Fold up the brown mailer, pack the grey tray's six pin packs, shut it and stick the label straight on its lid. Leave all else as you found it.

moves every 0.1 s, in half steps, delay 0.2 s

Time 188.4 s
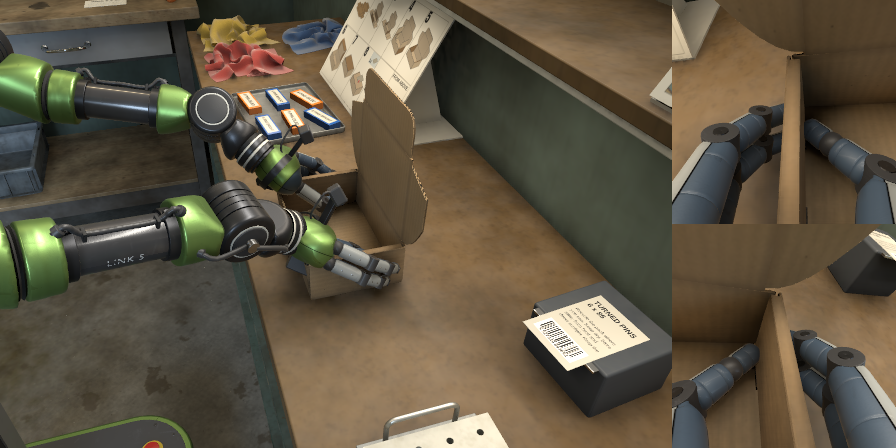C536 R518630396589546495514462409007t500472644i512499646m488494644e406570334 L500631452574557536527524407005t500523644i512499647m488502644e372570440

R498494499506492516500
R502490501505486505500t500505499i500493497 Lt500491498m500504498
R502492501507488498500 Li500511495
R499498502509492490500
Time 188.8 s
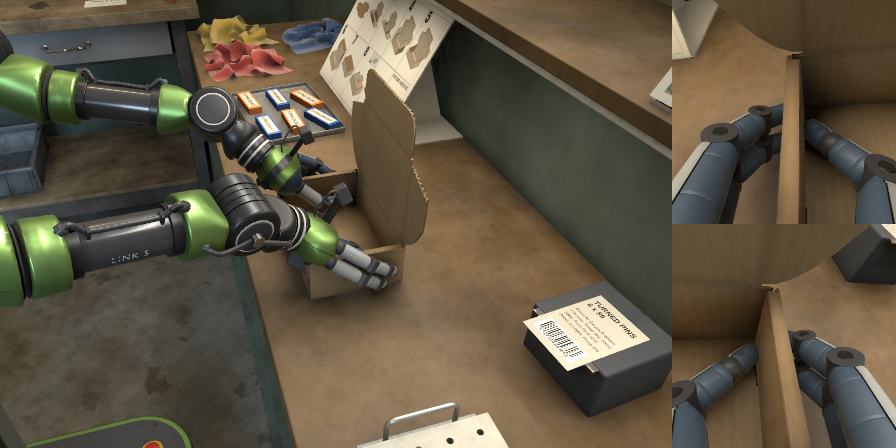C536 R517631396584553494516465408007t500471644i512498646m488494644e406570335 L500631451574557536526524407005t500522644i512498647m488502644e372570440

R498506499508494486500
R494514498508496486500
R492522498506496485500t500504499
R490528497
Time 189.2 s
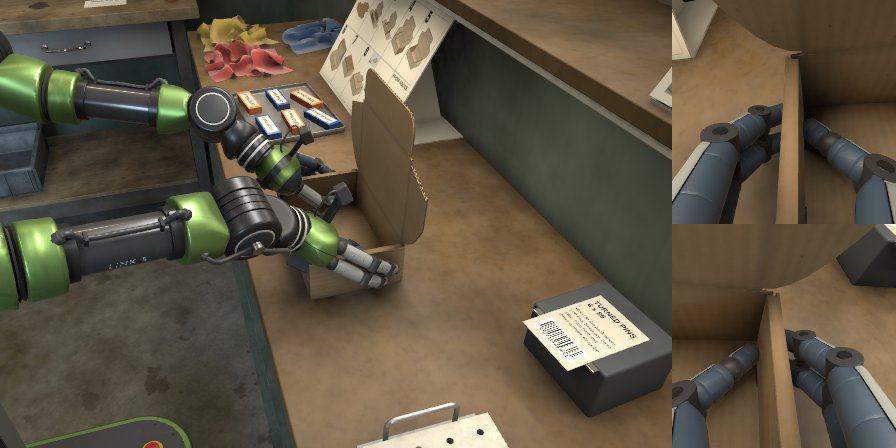C536 R518630396585552499519467407007t500472644i512499646m488494644e405570334 L500631451574557535526524407005t500522644i512498647m488502645e372570440

R491534495504494486500
R487538494507496489500
R488540493509498490500i500491495
hold
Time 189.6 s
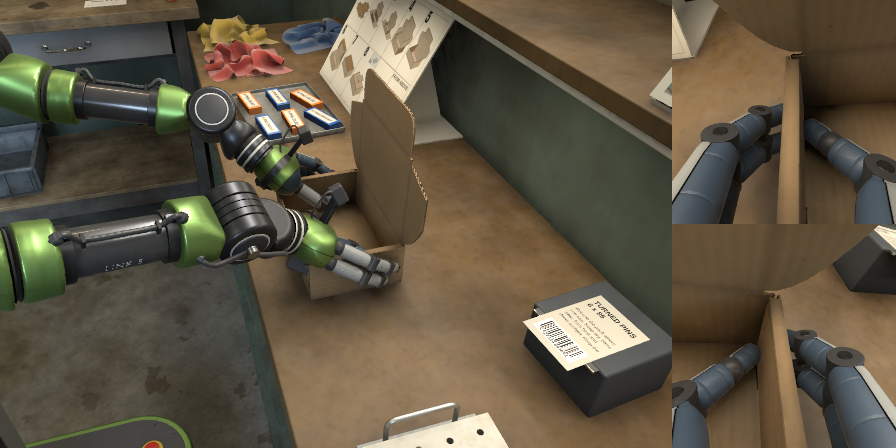C536 R518630397588548499518466408007t500473643i512500647m488495644e405570334 L499631452574557536527524407005t500522644i512498647m488502645e372570440

hold
R487538486t500501500
hold
hold
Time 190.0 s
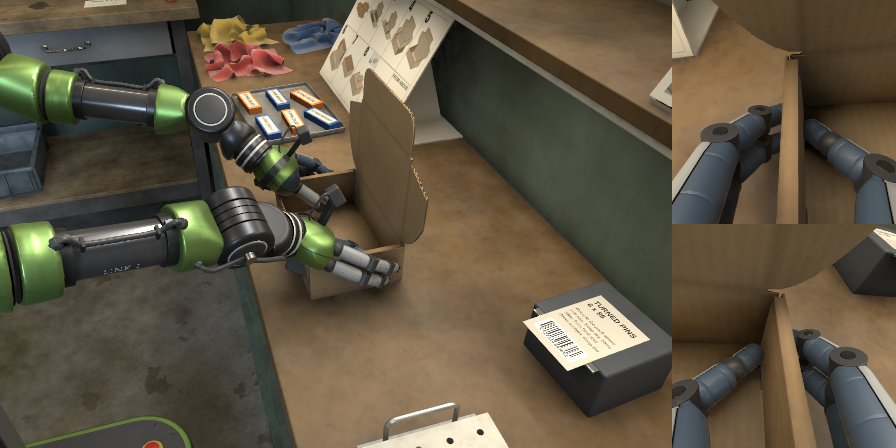C536 R517630397589546501518466408007t500475643i512502648m488497645e406570334 L499631451574557536527524407005t500522644i512498647m488502645e372570440

R488538484t500504499i500486493m500492496
R488538482508500494500t500512496i500480489m500486492
Rt500516494i500477487m500483490
Rt500515494i500477486
hold
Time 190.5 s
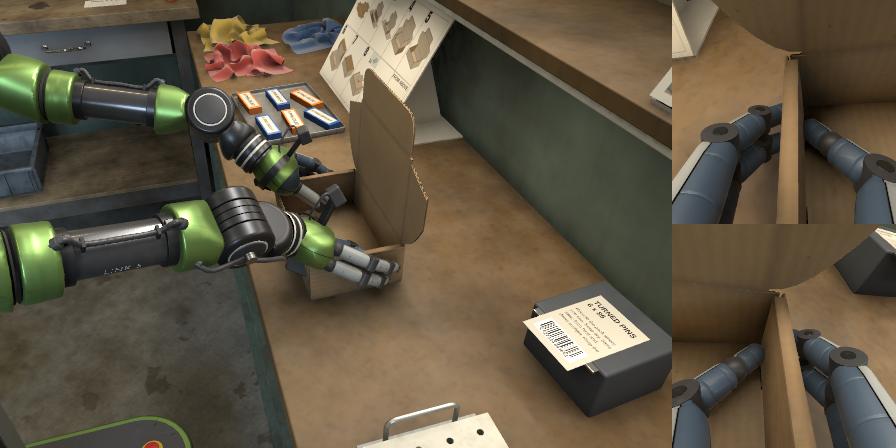C536 R517630397588547501519466408006t500477643i512502648m488497645e405570334 L499631451574557536527524407005t500522644i512498647m488502645e372570440

R489538480
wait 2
R491530485506502500500
R492520490507502504500
R493512494506502508500
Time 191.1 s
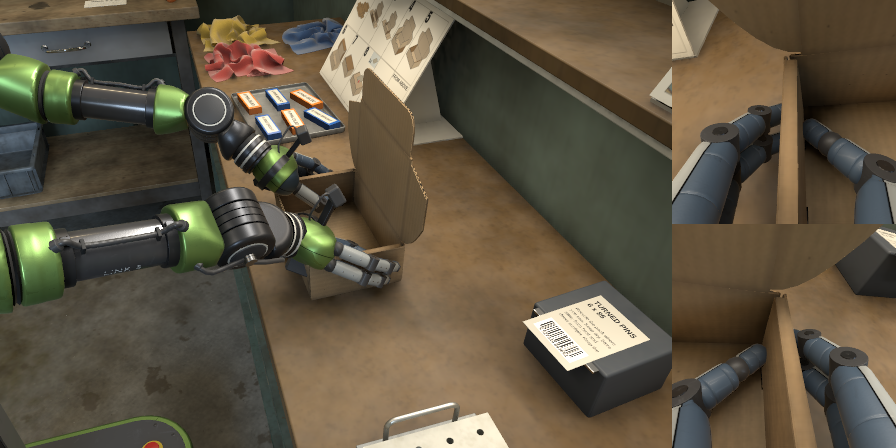C536 R517630398588547502520466408004t500479642i512503648m488497645e405570334 L499631451574556536527525407005t500522644i512498648m488502645e371570440

R494504498510500511500
R496500499516496517500i500479488
R498496501523490523500t500517494i500481489m500486491
R499496502524490519500
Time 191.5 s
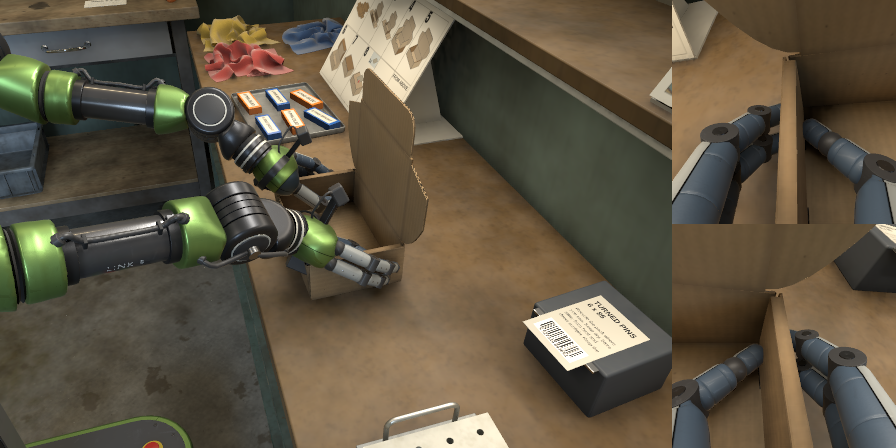C536 R517630397587550499518467407004t500476642i512500646m488495644e406570334 L499631451574556536526526407005t500522644i512498648m488502645e371570440

R499496502526492517500
R501496502527494514500i500482490m500484490
R499496502529494514500
R499498502535494516500i500484491m500483489
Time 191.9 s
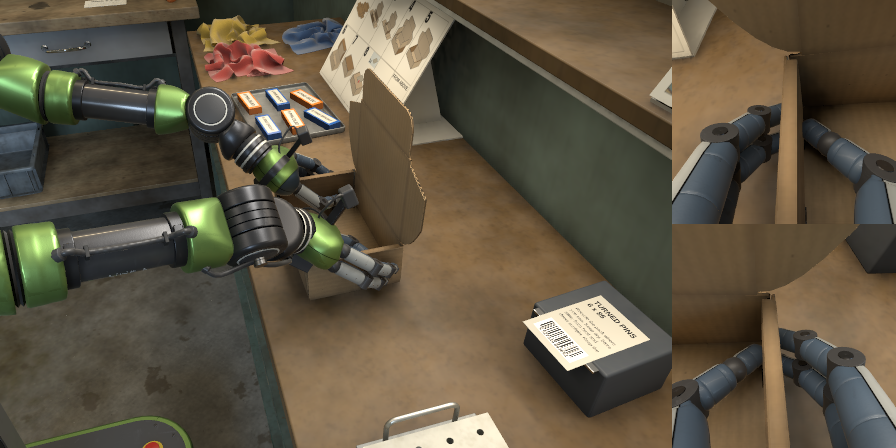C536 R517630396580559508523481405004t500477642i512499646m488496645e405570334 L499631451574557536526524407005t500522644i512498648m488501645e371570440

R500500500539494517500
R499500502532496513500
R499498504521498508500i500486492m500481488
hold
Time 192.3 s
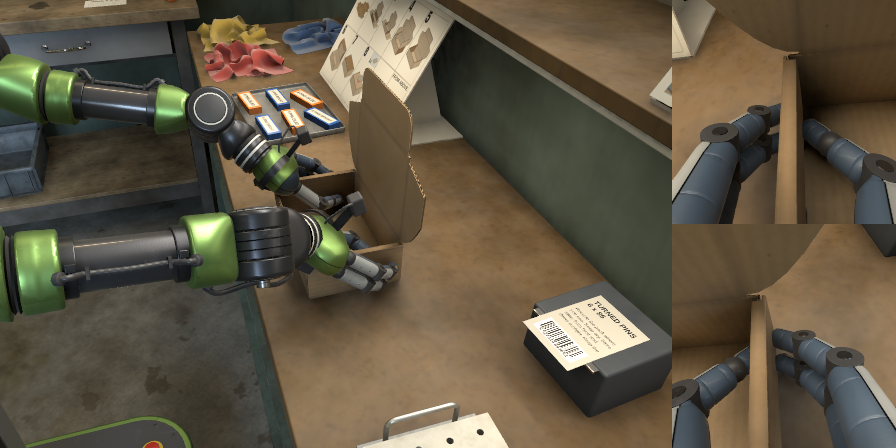C536 R517630396575563521527500404004t500477642i512498645m488498645e405570334 L499631451574557535526524406005t500522644i512498648m488501645e371570440

Ri500488493m500480487
hold
hold
R499502504496500501500 L497520495505502491500
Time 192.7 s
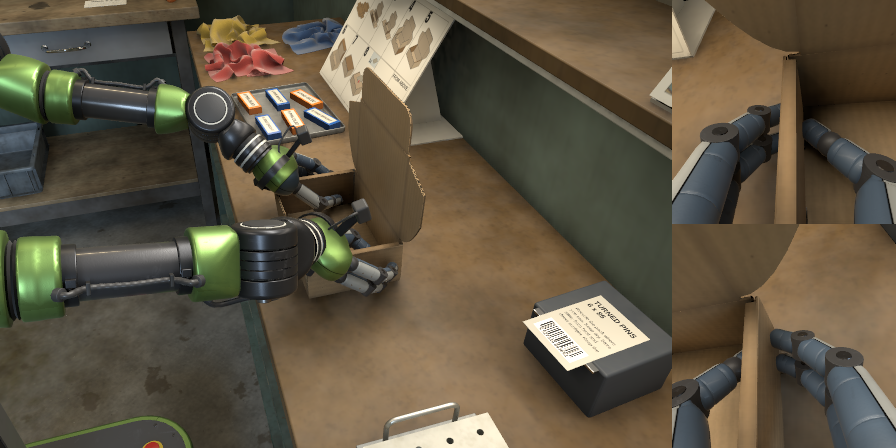C536 R517630396573563526527509404004t500477643i512497645m488498646e405570334 L499631451574557535526524406005t500522644i512498648m488501645e371570440

R499504502490500499500i500489494m500479487 L497516495504502493500
R499506502485500500500 L497512497503500495500
R498506499486500498500 L497508497503500497500
R498504499490500499500 L496506499502500499500
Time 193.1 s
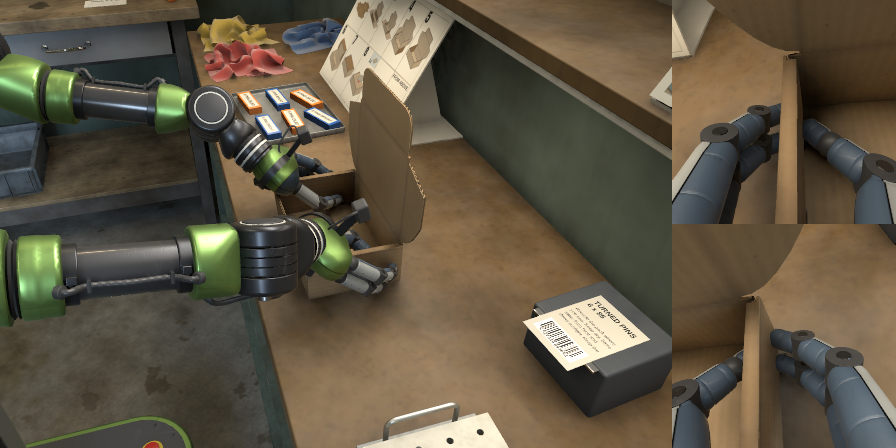C536 R517631396573564524527506404004t500476643i512497645m488498645e405570334 L499631451574558535525524406005t500522644i512498648m488501645e371570440

L498504499
hold
hold
Rt500518493i500490495 L498504499501500498500
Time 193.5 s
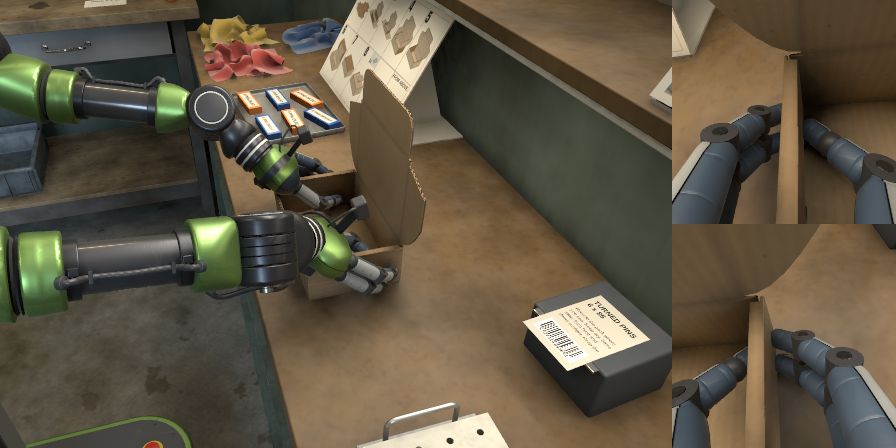C536 R517631396574564521527500404004t500476643i512497645m488497645e405570334 L499631451573558535526524406005t500522644i512498648m488501645e371570440

hold
hold
hold
L498498499500500500500
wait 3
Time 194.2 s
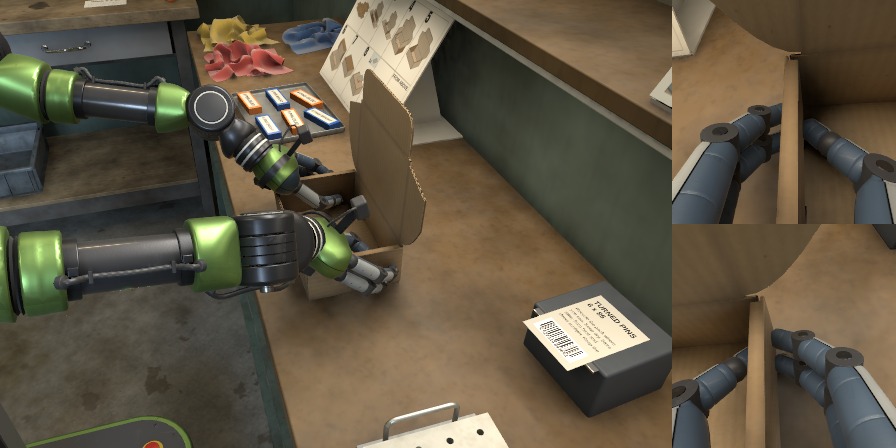C536 R517631396574564521527500404004t500476642i512497645m488497645e405570334 L499631451573558535526524406005t500522644i512498648m488501645e371570440

Rt500515494i500492496m500483489 Lt500493498i500510495m500504498
Rt500507498i500497499m500493496 Lt500497499i500504498m500502499
Rt500499500i500501500m500501500 Lt500501500i500499500m500499500
Rt500498500i500502500m500502500 Lt500502500i500498500m500498500
Rt500497500i500503500m500503500 Lt500503500i500497500m500497500
Rt500497500i500504500m500503500 Lt500504500i500496500m500496500
Rt500488502i500517501m500518501 Lt500511500i500484499m500482501
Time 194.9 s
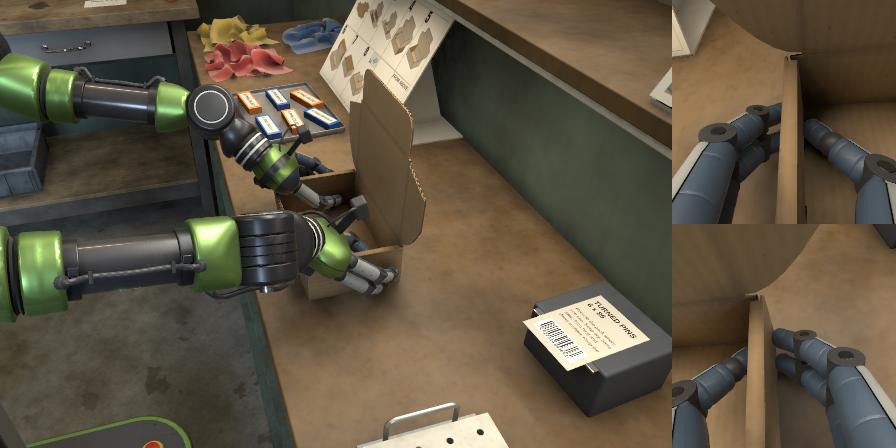C536 R517631396574564521527500404008t500474643i512499646m488499646e405570334 L499631451573558535526524406008t500524644i512496648m488500645e370570440

Rt500479502i500529501m500530501 Lt500518501i500475499m500476501
Rt500482502i500526501 Lt500518501i500476499m500471501
Rt500491501i500522500m500522500 Lt500510501i500481500m500479501
Rt500500501m500512500 Lt500501500
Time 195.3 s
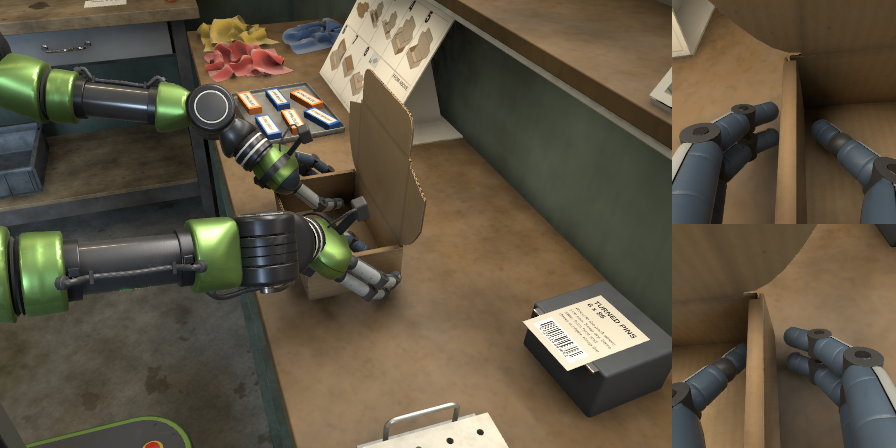C536 R517631396573565521527500404035t500462644i512514646m488514646e405570334 L499631451573558535526524406033t500535645i512482647m488486646e370570440

Rt500504500 Lt500496500i500495500
Rt500506500 Lt500494500
Rt500506500 Lt500494500
Rt500506500 Lt500496500m500499500
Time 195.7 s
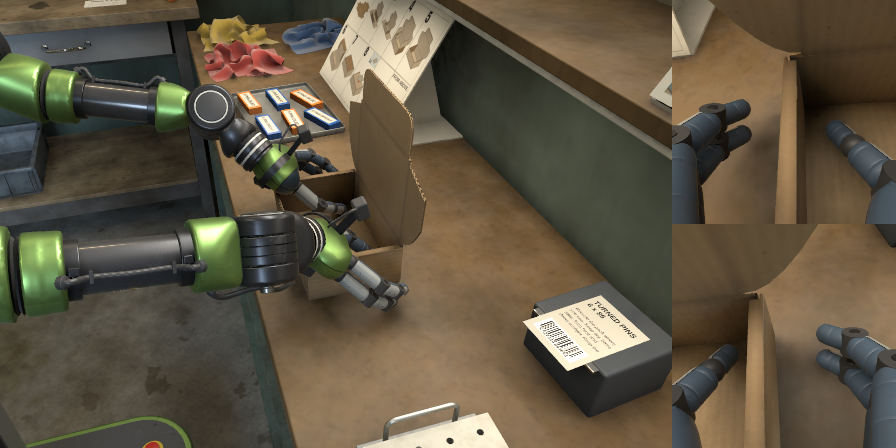C536 R517631396573565521527500404063t500455646i512535646m488535646e405570334 L499631451573558535526524406060t500543646i512465647m488465647e370570440

hold
R498498499
R498482501498500506500 L499482498498500506500
R496462501497500512500 L495458497493500512500
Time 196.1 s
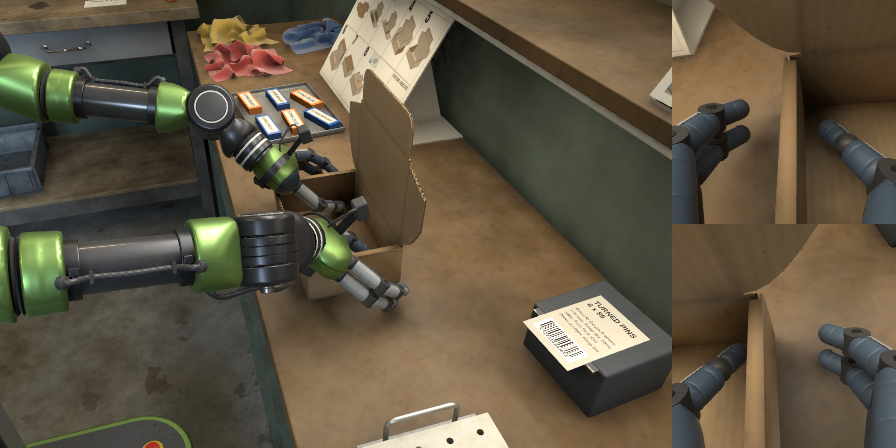C536 R517631396573565521527500404057t500462645i512536646m488535646e405570334 L499631451573558535526524406056t500537646i512464647m488465647e370570440

R488436499495500519500 L493434496481500518500
R476418496492500523500 L489424495468496518500
R464410495493502527500 L485422494459494520500
R456410493492504531500 L482424491457492522500
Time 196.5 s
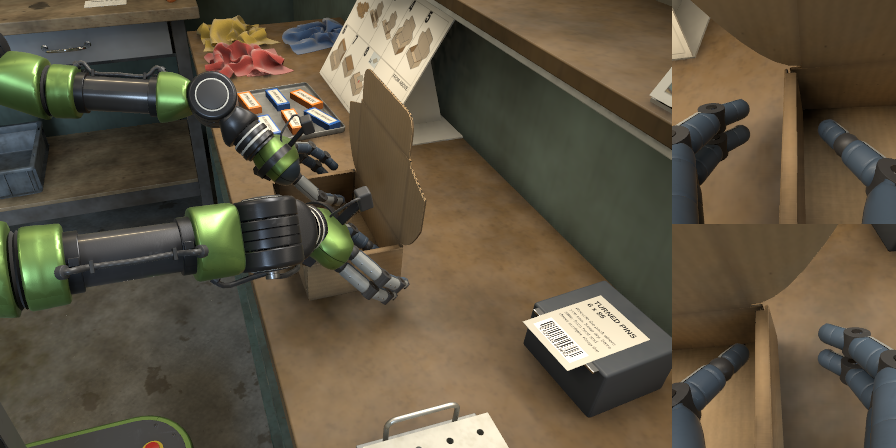C536 R517627396570568520527500404056t500462645i512536646m488535646e405570334 L498626451570563533524522405056t500537646i512464647m488465647e370570440

R455422490493504535500 L474428489461492529500
R457436489492506537500 L466434489470490535500
R468456489494504530500 L467452491479492532500
R481476493497504520500
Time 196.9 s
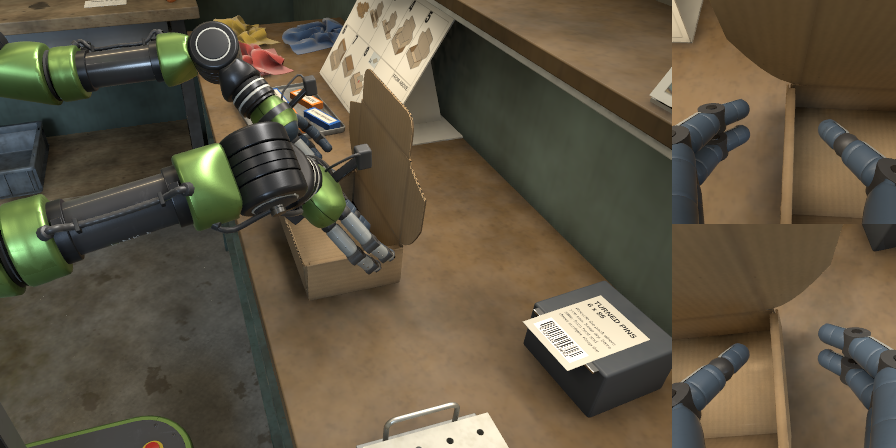C536 R511614395559579516526501403056t500463645i512536646m488535646e404570334 L496615449561577519526503404056t500537646i512464647m488464647e372570440

L488488497495498509500
hold
hold
hold
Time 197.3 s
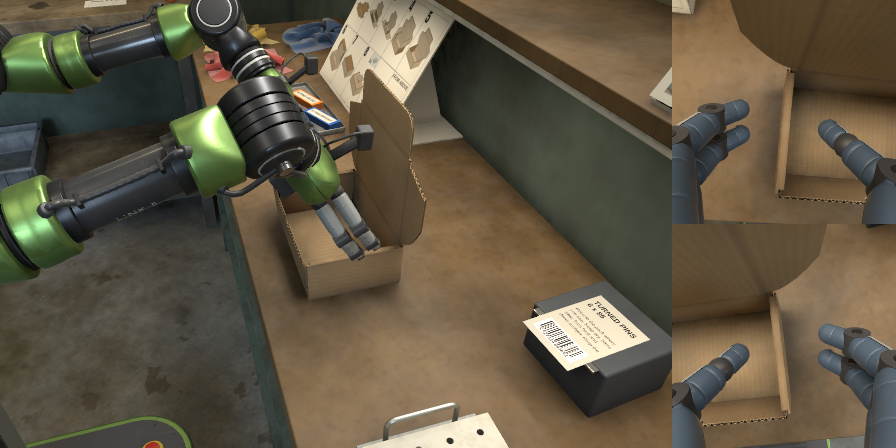C536 R507609394548587513524502403056t500463645i512536646m488535646e406570334 L491609448550586514529499404056t500537646i512464647m488464647e374570440

hold
hold
hold
R496498499
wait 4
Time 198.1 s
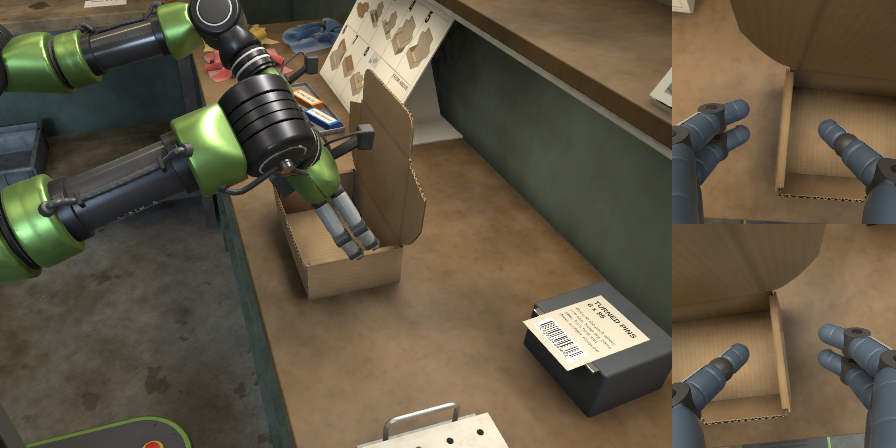C536 R506608394548587513524502403056t500463645i512536646m488535646e406570335 L491609448549586514529499404056t500537646i512464647m488464647e374570441

R488496507506494502500t500498500i500502500m500503500 L480498530498486501500t500495500i500506500m500505500
R479494515512490501500 L460496558493470504500
R479492515512490501500m500502500 L442496584490456506500t500495500m500505500
L436496593488452507500t500495500i500506500m500505500
L435496596490450508500t500497500i500501500m500502500
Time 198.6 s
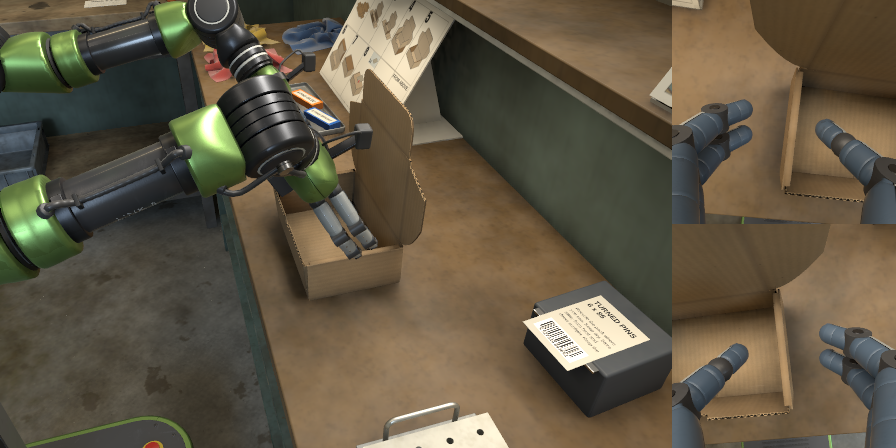C536 R505608395547587516526504403059t500461645i512537646m488537646e405570334 L489609451548586516535498406049t500534646i512468647m488468647e372570440

L434496598490450508500t500492498i500507498m500506499
R498500499 L436496599490450506500t500497500i500503500m500503500
L435496596490450506500t500494499i500506499m500505499
L435498596490448508500t500501500i500499500m500500501
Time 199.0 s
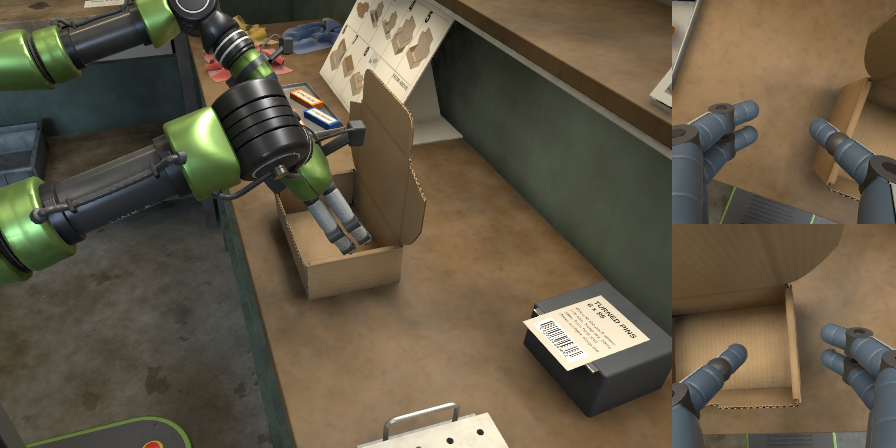C536 R504607396546586520528507404060t500461645i512537646m488538646e404570334 L479608466540589521558494419039t500528645i512472647m488472647e367570438

L434496598490448508500t500502500i500499500
L434496598490448508500m500499500
L434496598490450508500
L434498598490450508500
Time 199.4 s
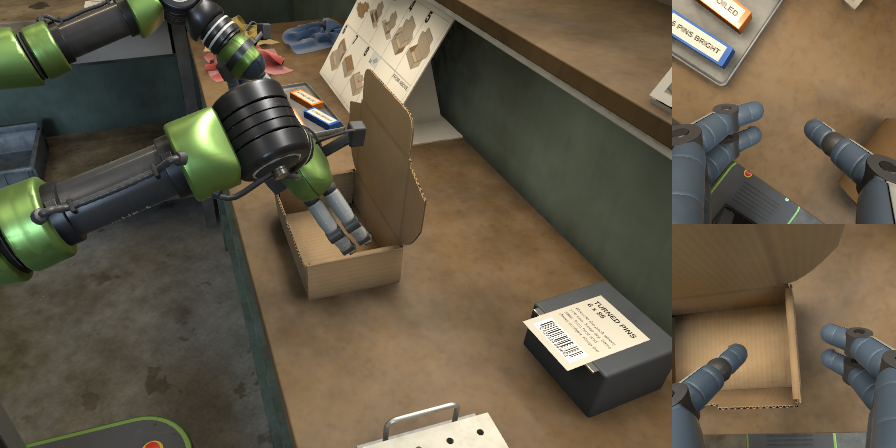C536 R504607396546586520528508404060t500461645i512537646m488538646e404570334 L469608482530592525578491438034t500526645i512475646m488474647e365569435

L434498598490450508500
L434496598490450508500
L436496599490450508500
L436496599490450508500
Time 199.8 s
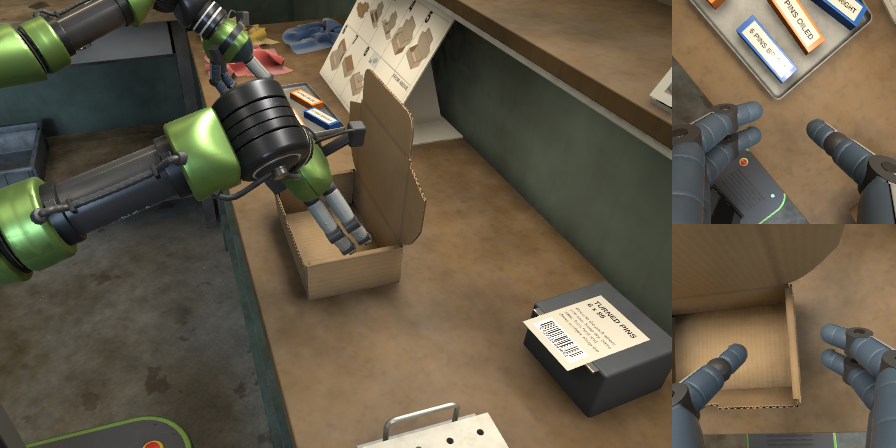C536 R504608396546586520528508404060t500461645i512537646m488538646e404570334 L459608498519595526592491462036t500527645i512475646m488474646e367570434

L434498598490450508500
L434496598490450508500
L434496598490448508500
L436496601490448508500
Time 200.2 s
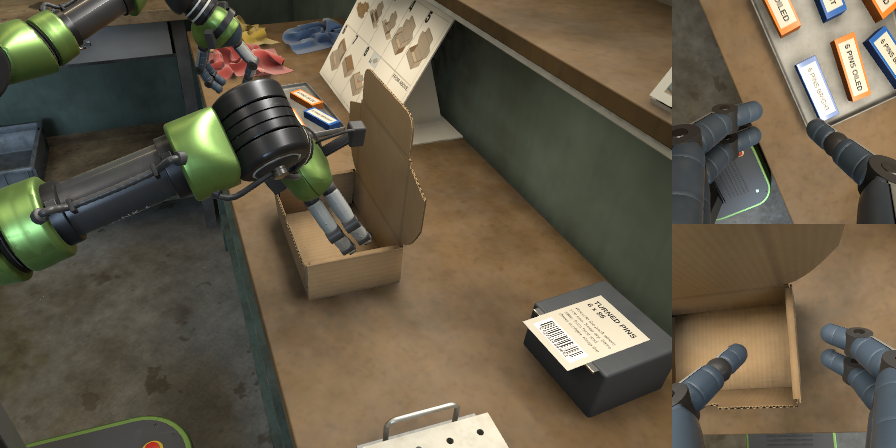C536 R504607396546586520528508404060t500461645i512537646m488538646e404570334 L449607514509597523599493489036t500527645i512475646m488474646e372570437

L434496600490448508500
L434496600490450508500
L438496593490452508500
L455496569493466504500
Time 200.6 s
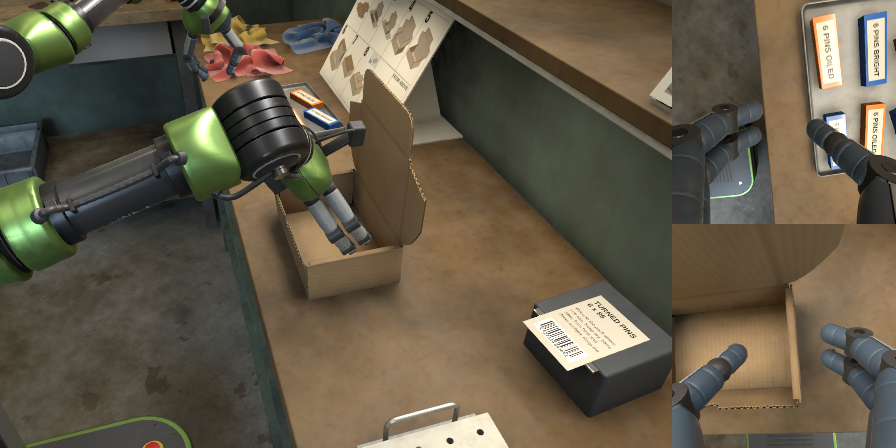C536 R504607396546586520528507404060t500461645i512537646m488538646e404570334 L438607529499598518598497517036t500527645i512475646m488474646e377570444

L473496538497480503500
hold
hold
hold
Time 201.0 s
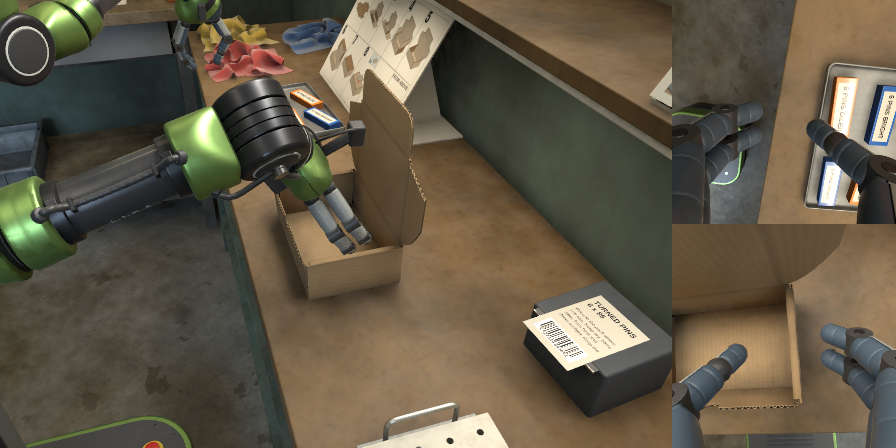C536 R504608396546586520528507404060t500461645i512537646m488538646e404570334 L430607542494599512593501538036t500527645i512475646m488474646e380569452

L499498498
hold
hold
hold
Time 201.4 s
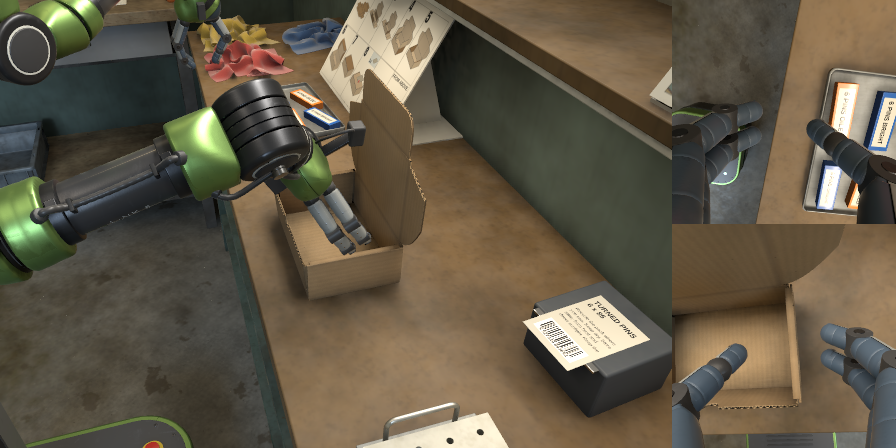C536 R504608396546586520528507404060t500461645i512537646m488538646e404570334 L430607542493599512592502539036t500527645i512475646m488474646e380569452

L497498497
hold
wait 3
B505493500
B514482500
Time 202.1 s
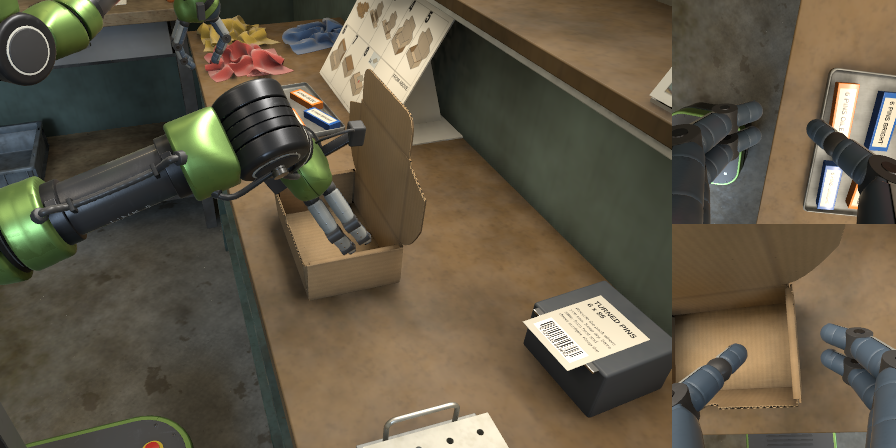C536 R504607396546586520528507404060t500461645i512537646m488538646e404570334 L430607542493599513592502539036t500527645i512475646m488474646e380569452

B524470500
B531461500
B535455500
B536454500
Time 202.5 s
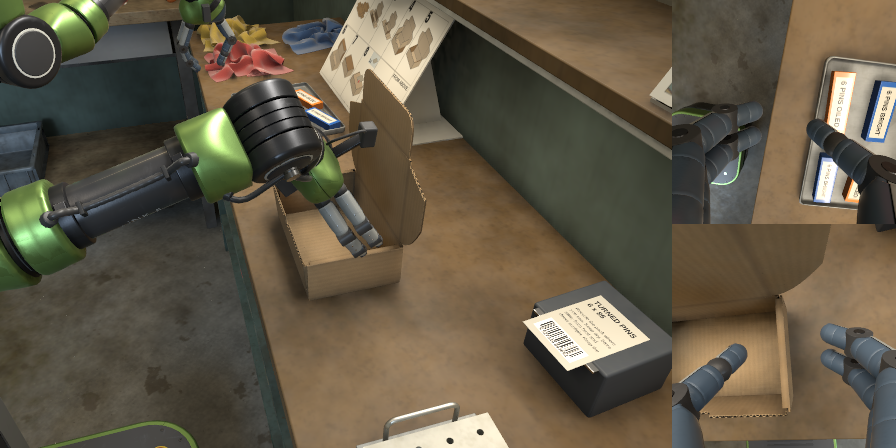C536 R509607392547586520528507404060t500461645i512537646m488538646e411570329 L435607538493599512592501539036t500527645i512475646m488474646e387569447

B533459500
B526467500
B517478500
B507491500
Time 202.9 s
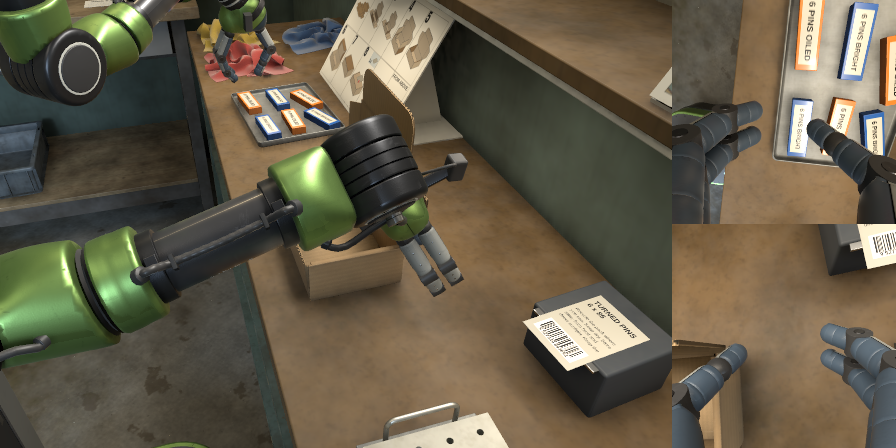C536 R531608377546587521528508404060t500461645i512537646m488538646e430570316 L457607523492599513592502539036t500527645i512475646m488474646e406569434

hold
hold
hold
hold
